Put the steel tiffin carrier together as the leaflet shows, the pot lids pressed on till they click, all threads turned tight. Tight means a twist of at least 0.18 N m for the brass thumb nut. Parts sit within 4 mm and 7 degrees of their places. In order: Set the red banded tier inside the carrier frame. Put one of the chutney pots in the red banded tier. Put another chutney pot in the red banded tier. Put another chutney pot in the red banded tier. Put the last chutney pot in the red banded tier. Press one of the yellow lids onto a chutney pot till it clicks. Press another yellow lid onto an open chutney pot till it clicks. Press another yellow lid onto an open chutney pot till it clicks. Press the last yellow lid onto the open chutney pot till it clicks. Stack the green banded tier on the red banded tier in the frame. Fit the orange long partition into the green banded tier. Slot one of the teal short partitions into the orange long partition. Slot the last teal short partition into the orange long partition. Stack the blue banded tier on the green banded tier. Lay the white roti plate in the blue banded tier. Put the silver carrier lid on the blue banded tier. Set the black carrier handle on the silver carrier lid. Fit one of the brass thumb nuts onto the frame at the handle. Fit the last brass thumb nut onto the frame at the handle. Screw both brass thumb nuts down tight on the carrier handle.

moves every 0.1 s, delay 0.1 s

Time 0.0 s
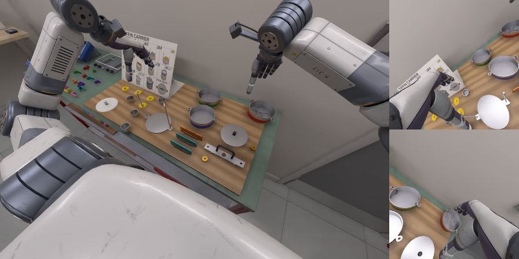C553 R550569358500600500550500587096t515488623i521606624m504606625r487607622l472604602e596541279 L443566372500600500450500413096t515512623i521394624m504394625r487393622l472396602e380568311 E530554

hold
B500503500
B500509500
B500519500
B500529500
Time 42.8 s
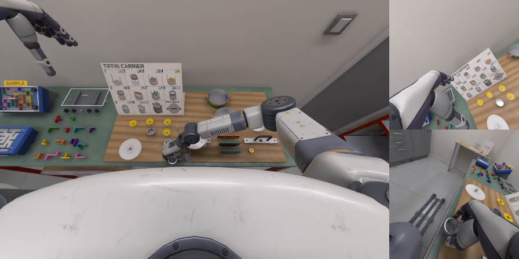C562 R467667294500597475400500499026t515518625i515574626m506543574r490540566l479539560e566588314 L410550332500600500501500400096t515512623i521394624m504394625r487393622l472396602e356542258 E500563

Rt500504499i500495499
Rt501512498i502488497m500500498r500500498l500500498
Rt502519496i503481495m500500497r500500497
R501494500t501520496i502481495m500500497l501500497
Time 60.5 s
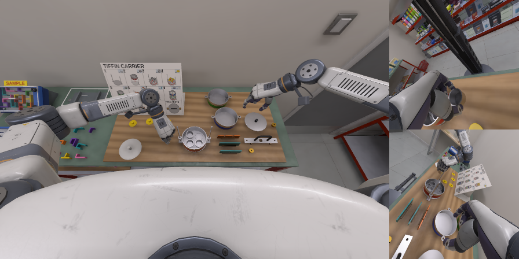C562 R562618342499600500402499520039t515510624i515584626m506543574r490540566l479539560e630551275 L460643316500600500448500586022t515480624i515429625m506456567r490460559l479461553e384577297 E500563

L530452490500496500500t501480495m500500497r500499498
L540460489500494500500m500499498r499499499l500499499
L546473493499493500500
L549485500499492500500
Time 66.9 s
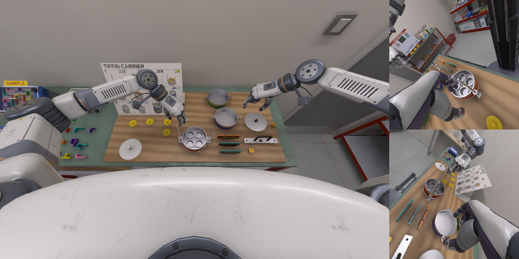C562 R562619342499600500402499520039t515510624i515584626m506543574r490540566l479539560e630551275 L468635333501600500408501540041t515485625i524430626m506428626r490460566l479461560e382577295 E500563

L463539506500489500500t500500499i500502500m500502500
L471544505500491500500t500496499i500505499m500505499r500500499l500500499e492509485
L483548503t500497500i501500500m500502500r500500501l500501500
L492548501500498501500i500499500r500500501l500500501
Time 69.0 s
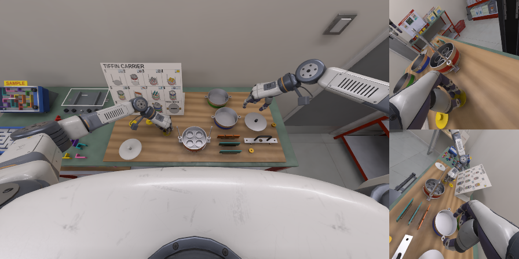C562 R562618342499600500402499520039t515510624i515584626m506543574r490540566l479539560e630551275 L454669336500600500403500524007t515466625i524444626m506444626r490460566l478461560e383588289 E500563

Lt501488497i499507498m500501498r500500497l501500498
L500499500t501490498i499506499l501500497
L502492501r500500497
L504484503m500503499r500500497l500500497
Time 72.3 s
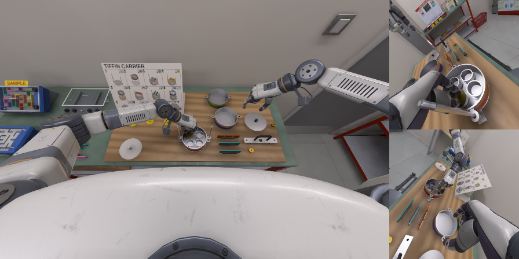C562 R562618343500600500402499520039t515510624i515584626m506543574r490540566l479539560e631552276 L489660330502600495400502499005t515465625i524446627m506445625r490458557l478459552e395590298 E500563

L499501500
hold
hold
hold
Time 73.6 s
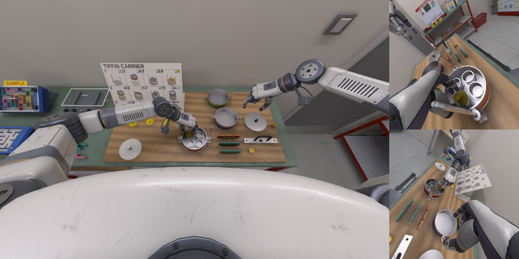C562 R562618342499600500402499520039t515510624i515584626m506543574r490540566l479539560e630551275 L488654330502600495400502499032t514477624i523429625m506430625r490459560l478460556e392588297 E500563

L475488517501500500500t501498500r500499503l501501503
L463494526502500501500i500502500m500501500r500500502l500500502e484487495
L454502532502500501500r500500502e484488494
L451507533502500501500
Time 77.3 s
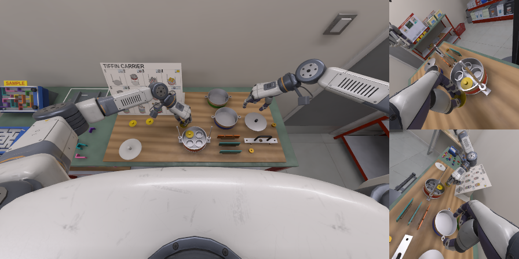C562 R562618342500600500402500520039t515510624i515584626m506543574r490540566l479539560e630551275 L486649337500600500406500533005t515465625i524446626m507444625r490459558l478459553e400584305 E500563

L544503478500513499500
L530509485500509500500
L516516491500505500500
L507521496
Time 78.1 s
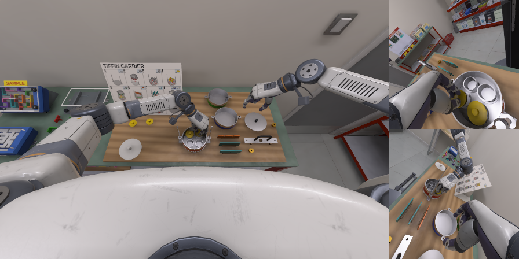C562 R562618342500600500402500520039t515510624i515584626m506543574r490540566l479539560e630551275 L502657329500600500412500548005t515465625i524446626m507444625r490458557l478459552e412590308 E500563

hold
hold
L501502500499500501500
L501505500499500503500
L502509500
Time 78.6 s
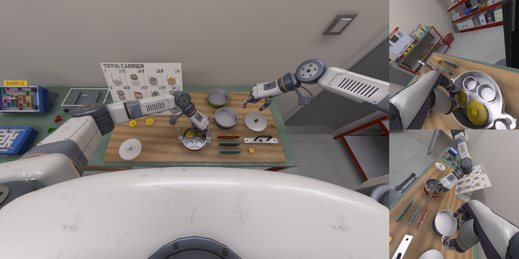C562 R562618342500600500402500520039t515510624i515584626m506543574r490540566l479539560e630551275 L502657329500600499412500548005t515465625i524446626m507444625r490458557l478459552e412590308 E500563

L501512500
L500515500
L499514500e503503499
L498515500t500490497
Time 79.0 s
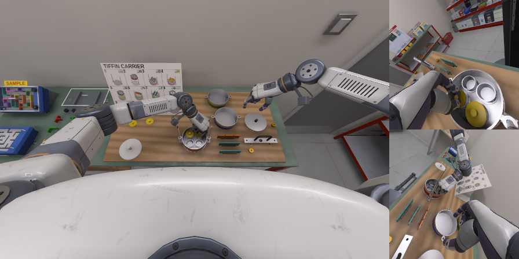C562 R562618343500600500402500520039t515510624i515584626m506543574r490540566l479539560e631552276 L503660330499600499412499548005t515466625i524447626m507445625r490458557l478459552e415591309 E500563

L498513500
L498508501
L498502501
L498500501
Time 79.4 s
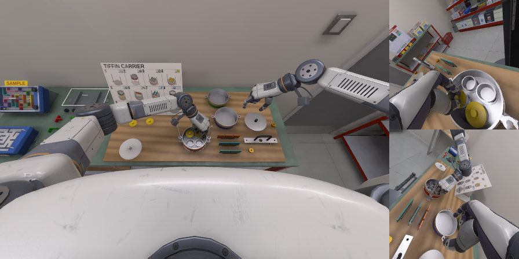C562 R562618342499600500402499520039t515510624i515584626m506543574r490540566l479539560e630552275 L502660329498600499412499548005t515467625i524447626m507445625r490458557l478459552e414591309 E500563

hold
hold
hold
hold
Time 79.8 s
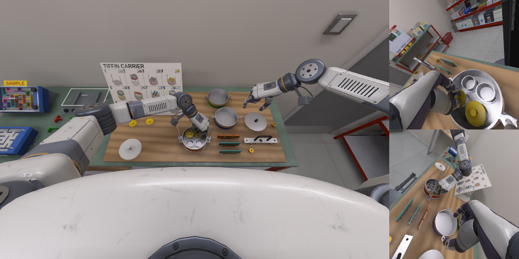C562 R562618342499600500402499520039t515510624i515584626m506543574r490540566l479539560e630551275 L502660329498600499412499548005t514466625i524447626m507445625r490458557l478459552e414591308 E500563

L500502500t501495499i499503499m500502499
Lt501500500i500499500m500501500
L500501500t500502500i500498500m500498500
L500499500t500504500i500495500m500495500
L500490500t500510500i500483501m500489500r500500502l500500502
L500478500t500508500i500481499m500488500
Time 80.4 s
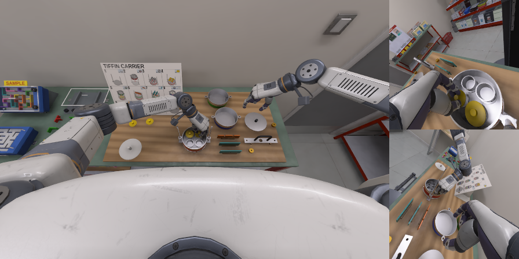C562 R562618342499600500402499520039t515510624i515584626m506543574r490540566l479539560e630551275 L502659329498600499412499548017t514472625i524440626m507439625r490458558l478459553e414590308 E500563

L500461501t500504500i500490499m500493500r500501506l501502503
L500450500i500499499l501502503e490477510
L500446500t501499500i500503500r500501505l500500503e491474511
L499451500r500500502l500500502e492476509
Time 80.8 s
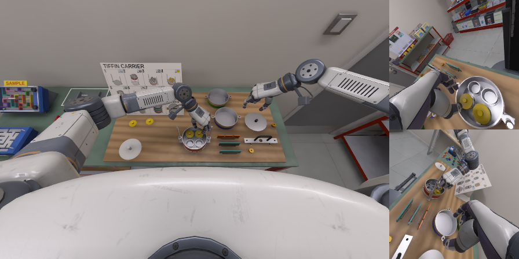C562 R562618342499600500402499520039t515510624i515584626m506543574r490540566l479539560e630551275 L502641329498600499412498548029t515476625i524431625m507432625r490459564l478460557e410582312 E500563

L493465502499501500500r500500502l500500502
L485479505499502500500
L470492511500503500500
L457499515500504499500
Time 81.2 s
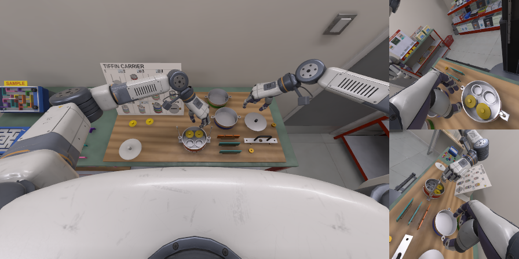C562 R562618342499600500402499520039t515510624i515584626m506543574r490540566l479539560e630551275 L496631331498600499414499550028t515475625i524432625m507432625r490459566l478460559e405578312 E500563

L446505518500505499500
L443508519500506500500l501501501
L443510519500506500500e476495487
L444512519500506500500e479495488
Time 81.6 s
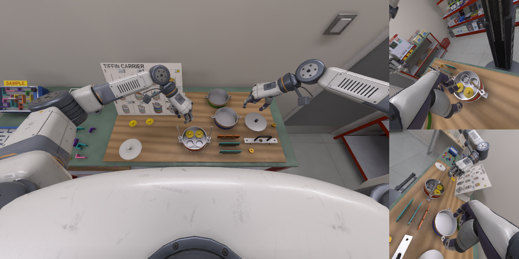C562 R562618342499600500402499520039t515510624i515584626m506543574r490540566l479539560e631551275 L478633337499600499417499556028t515475625i524432625m507432625r490459566l479461559e397577307 E500563

L445514519500506500500e482496489
L445515519500506500500e486498490
L445517518500505500500e489498492
L445519518500505500500
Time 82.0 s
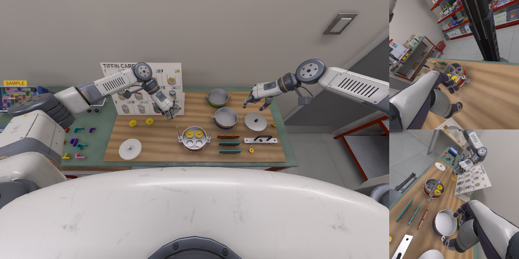C562 R562618342499600500402499520039t515510624i515584626m506543574r490540566l479539560e630551275 L454639345500600499422500562028t515475625i524432625m507432625r490459566l479461560e388575302 E500563

L446521518500506500500
L446523518500506500500
L451526517500505500500
L456529515501504500500
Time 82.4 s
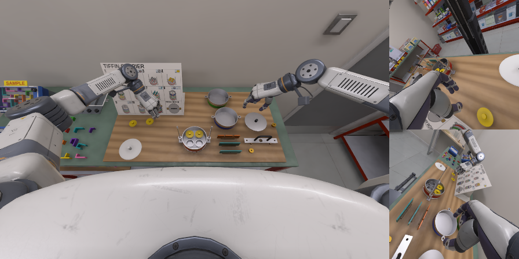C562 R562618342499600500402499520039t515510624i515584626m506543574r490540566l479539560e630551275 L433648352500600499426501568028t515475625i524432625m507432625r490459566l479461560e388577301 E500563

L471532510501503500500
L483534506
L495532502500501501500e516510507
L499527501
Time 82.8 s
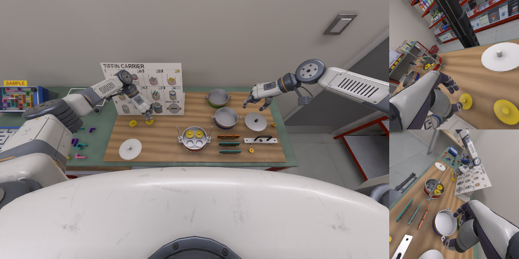C562 R562618342500600500402500520039t515510624i515584626m506543574r490540566l479539560e631551275 L425659354501600500428501570028t515475625i524432625m507432625r490459566l479461560e392580302 E500563

L501515501
L500507500
hold
hold
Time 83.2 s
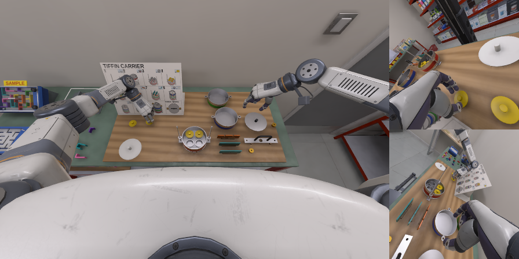C562 R562618342499600500402499520039t515510624i515584626m506543574r490540566l479539560e630551275 L425665354500600500429500570028t515475625i524432625m507432625r490459566l479461560e396583304 E500563

hold
L500503501t500494500i500505500m499504501
L501507501
L501510501t500494500i500505500m500505500
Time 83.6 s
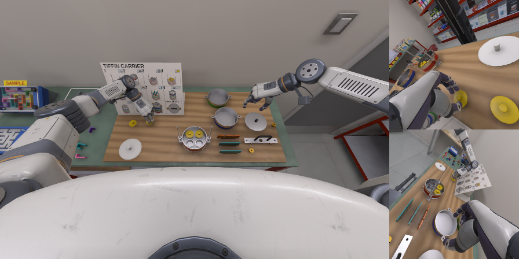C562 R562618342499600500402499520039t515510624i515584626m506543574r490540566l479539560e630551275 L425666355500600500429500570021t515471625i524435625m506435626r490459566l479461560e397583304 E500563

L500509500t500494500i500505500m500506500
L500506500t500495500i500505500m500506500
Lt500495500i500506500m500506500
Lt500494500i500506500m500506500
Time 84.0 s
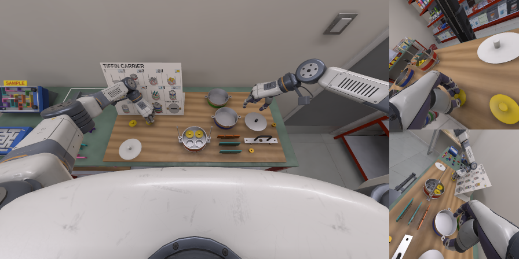C562 R562618342499600500402500520039t515510624i515584626m506543574r490540566l479539560e630551275 L425668355500600500429500570008t515465625i524441626m506441626r490459566l479461560e399584305 E500563

Lt500499500i500506500m500504500
Lt500495498i499502499m500502498l500500499
Lt500490496i498502498m500503497r500500497l500500498
Ll501500497
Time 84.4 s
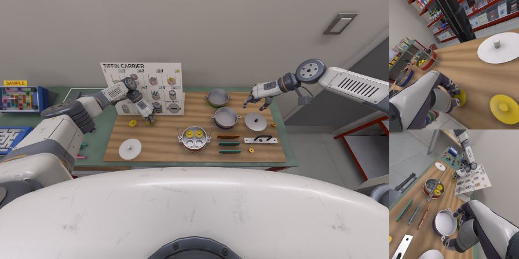C562 R562618342499600500402499520039t515510624i515584626m506543574r490540566l479539560e630551275 L425668355500600500429500570006t515465625i524444626m506443626r490459566l479461559e399584305 E500563

L501496500i499505498m500505498r500500497
L504489501r500500497l501499497
L513482503500501500500t500492498
L528481506500502500500i499505499r500500497l500500498
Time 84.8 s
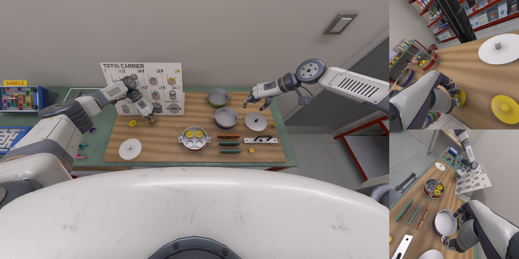C562 R562618342499600500402500520039t515510624i515584626m506543574r490540566l479539560e630551275 L427665355500600500429500570005t515463624i524443625m507443625r490460561l479460555e398583305 E500563

L544481508500503500500r500499497l500499498
L555483508500504500500
L561483503500505500500e522496514
L561485497500505500500e522496513
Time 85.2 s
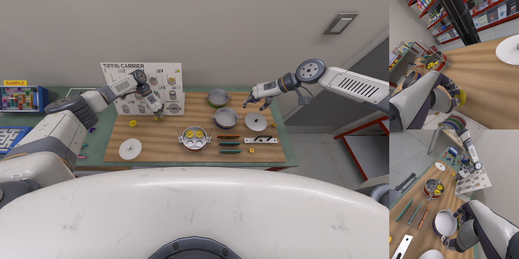C562 R562618342500600500402500520039t515510624i515584626m506543574r490540566l479539560e630551275 L443659358500600500432500573005t515464625i524444626m507443625r490459559l479459553e402582308 E500563

L560485489500506500500t501491497r500499499l500499499e518497509
L558487480500506500500e514500506
L554487471500506499500e507502502
L549489463500506499500e502503499
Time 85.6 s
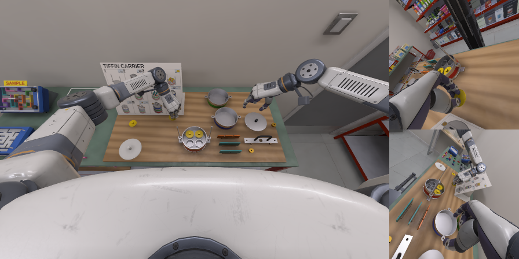C562 R562618342500600500402500520039t515510624i515584626m506543574r490540566l479539560e630551275 L468653351500600500438500579005t515464625i524444626m507443625r490458558l478458552e410581312 E500563

L542491455500506499500e499504498
L536493449500506500500
L529495445500505500500
L524498443499505500500
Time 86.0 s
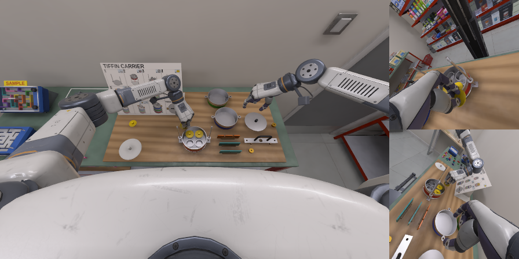C562 R562618342499600500402499520039t515510624i515584626m506543574r490540566l479539560e630551275 L483650333499600500445499584005t515464625i524444626m507443625r490458558l478458552e409583311 E500563

L517502449499504499500
L511507463
L505514478500501500500
L502519490500501500500e503507497
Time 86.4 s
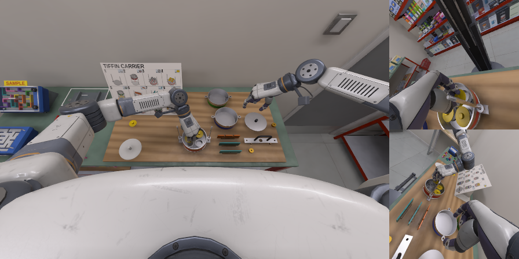C562 R562618342499600500402499520039t515510624i515584626m506543574r490540566l479539560e630551275 L488652317500600500448500586005t515464625i524444626m507443625r490458558l478458552e407587308 E500563

L501518497e504505499
L500510500
hold
hold
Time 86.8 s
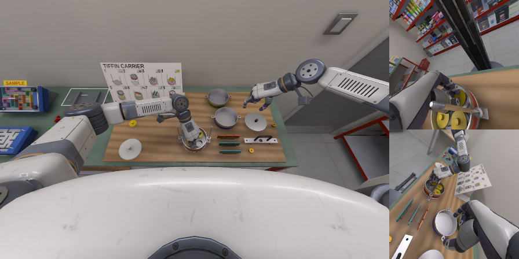C562 R562618342499600500402499520039t515510624i515584626m506543574r490540566l479539560e630551275 L489657316500600500449500586005t515464625i524444626m507443625r490458558l478458552e408588307 E500563

hold
L500500500502500500500
L501501500504500500500
L501503499504500500500
L501506499504500500500
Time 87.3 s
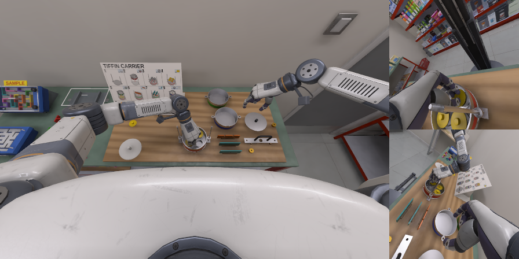C562 R562618342499600500402499520039t515510624i515584626m506543574r490540566l479539560e630551275 L489657316500600502449498586005t515464625i524444626m507443625r490458558l478458552e408588307 E500563

L500510499
L500512500
L500514500
L499516500
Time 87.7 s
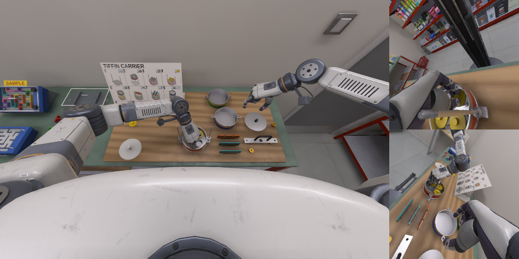C562 R562618342499600500402499520039t515510624i515584626m506543574r490540566l479539560e630551275 L489660316500600506449495586005t515465625i524445625m507444625r490458558l478458552e408590306 E500563

hold
L499514501
L499508501
L499502501
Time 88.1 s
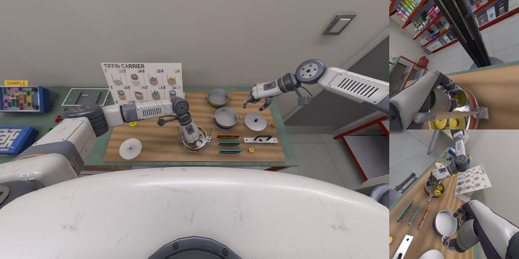C562 R562618343500600500402499520039t515510624i515584626m506543574r490540566l479539560e630552276 L489660317500600506449495586005t515466625i523446625m506445624r490458558l478458552e408590307 E500563

L499501501
hold
hold
L499503500t500492498i499502499
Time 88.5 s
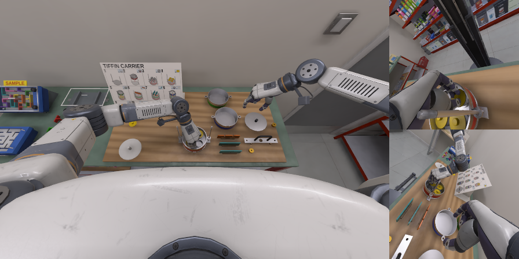C562 R562618342499600500402499520039t515510624i515584626m506543574r490540566l479539560e630551275 L489659316500600506449495586005t515465625i524445625m507444625r490458558l478458552e408589306 E500563

Lt500497500i500501500m500501500
Lt500501500i500499500m500499500
L499500500t500503500i500496500m500496500
L499492500t500505499i500494500m500494500
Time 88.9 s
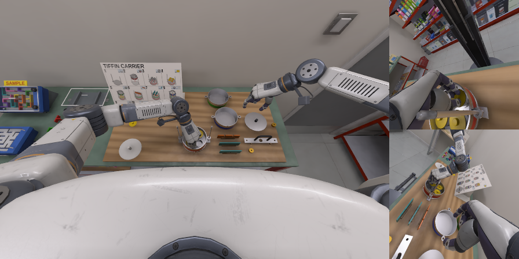C562 R562618342499600500402499520039t515510624i515584626m506543574r490540566l479539560e630551275 L489659316500600506449495586007t515467625i524445625m506443625r490458558l478458552e407590306 E500563

L499480501t500510499i501485500m500487500r500500502l500501502
L499463504t500507499i500489500m500491500r500500504l501503503e493481508
L496453507t500504500i500494500r500501504l500501503
L491451516r500500503l500500502
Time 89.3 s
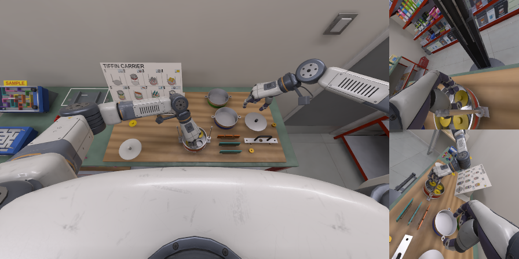C562 R562618342499600500402499520039t515510624i515584626m506543574r490540566l479539560e630551275 L489650317500600506449495586028t515475624i524432625m507432625r490458561l479461555e405584308 E500563

L485456524r500500502l500500502
L477465534t500499500r500500502
L471475541499500501500l500500502
L465485544498500501500r500500502
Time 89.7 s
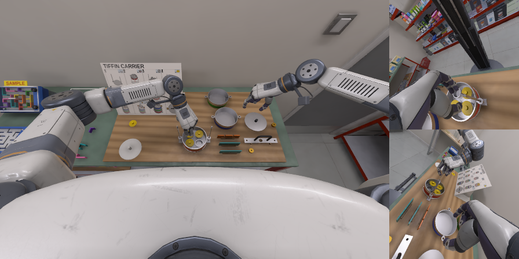C562 R562618342499600500402499520039t515510624i515584626m506543574r490540566l479539560e630551275 L482634326500600506449495586029t515475624i524431625m507431625r490459564l478461557e401576310 E500563

L462493544r500501501l500500502
L458501541499500500500r500501501e493490500
L455507538r500501501e493492499
L451512533499500500500l501500501e493495498
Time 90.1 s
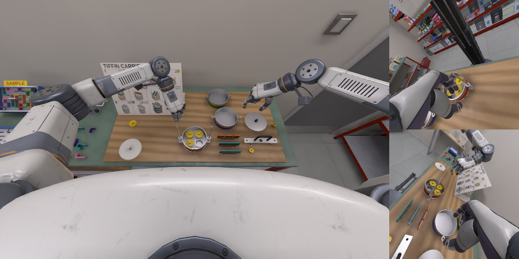C562 R562618342499600500402499520039t515510624i515584626m506543574r490540566l479539560e630551275 L469632341500600504449497586028t515475624i524432625m507431625r490459565l478461559e399573310 E500563

L450515528
L448518523
L448521518499500501500
L447523513
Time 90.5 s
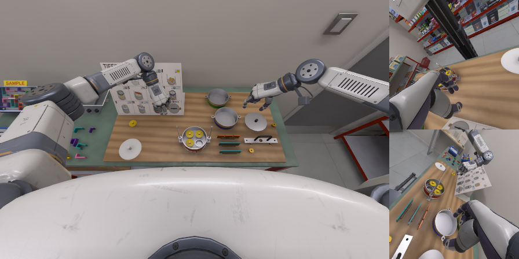C562 R562618342499600500402499520039t515510624i515584626m506543574r490540566l479539560e630551275 L447638353500600503449498586028t515475624i524432625m507431625r490460566l479461560e396573309 E500563

L446524508
L446525503e491503494
L446526500499500500500e493503494
L447527496e494505493
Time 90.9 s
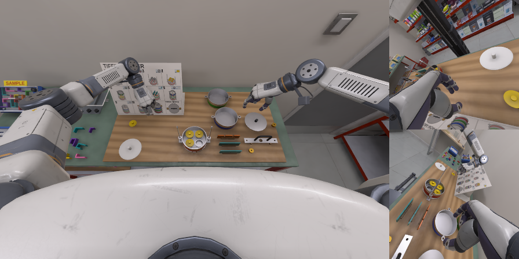C562 R562618342499600500402499520039t515510624i515584626m506543574r490540566l479539560e630551275 L426647356500600501449499586028t515475624i524432625m507431625r490460566l479461560e393574306 E500563

L448528493e495508493
L451529491
L455529490
L467526491
